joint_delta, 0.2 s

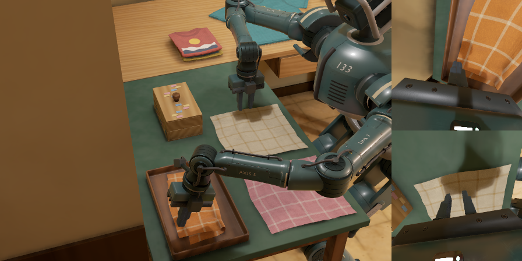R joints 91 55 -90 135 -90 90 -10, 319 -178 54, 1 0 -100, -100 0 -1, 27. L joints 86 32 -84 63 76 -76 -58, 658 245 52, 32 1 -95, -95 0 -32, 0. Torso joints 263. Base. Camera 835 1088 1062, -20 -75 -63, -96 28 -3

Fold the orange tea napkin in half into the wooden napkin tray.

R477535485516475489481500 L489486500472497514488500 B500500500
